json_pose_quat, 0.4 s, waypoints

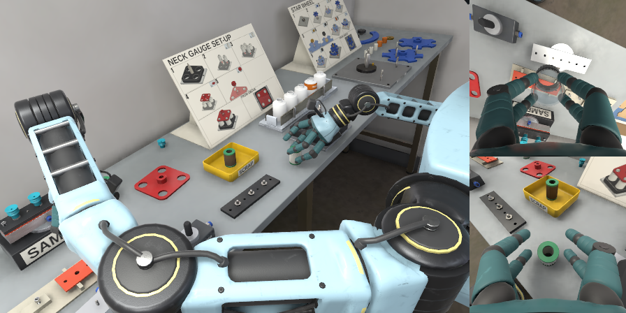R 495 -179 49, 60 55 -58, 68 -74 0, 52, tips 19 -34 131, 19 34 131, -19 35 131, -19 -35 131. L 551 377 165, 0 0 -100, -35 94 0, 27, tips 20 22 130, 19 -22 130, -19 -24 130, -19 25 130. Base. Camera 28 540 608, 58 -60 -56, -76 -65 -9
{"right": {"position": [0.495, -0.179, 0.049], "rotation": [0.165, -0.828, -0.323, -0.427], "gripper": 0.052, "thumb": [0.019, -0.034, 0.131], "index": [0.019, 0.034, 0.131], "middle": [-0.019, 0.035, 0.131], "ring": [-0.019, -0.035, 0.131]}, "left": {"position": [0.551, 0.377, 0.165], "rotation": [0.000, 0.178, -0.984, -0.001], "gripper": 0.027, "thumb": [0.020, 0.022, 0.130], "index": [0.019, -0.022, 0.130], "middle": [-0.019, -0.024, 0.130], "ring": [-0.019, 0.025, 0.130]}, "base": [0.000, 0.000, 0.000]}

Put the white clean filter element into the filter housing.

{"right": {"gripper": 0.021, "thumb": [0.019, -0.020, 0.130], "index": [0.019, 0.018, 0.130], "middle": [-0.019, 0.019, 0.130], "ring": [-0.019, -0.018, 0.130]}, "left": {"gripper": 0.012, "thumb": [0.018, 0.004, 0.124], "index": [0.025, 0.009, 0.116], "middle": [-0.013, 0.011, 0.111], "ring": [-0.013, -0.012, 0.110]}}
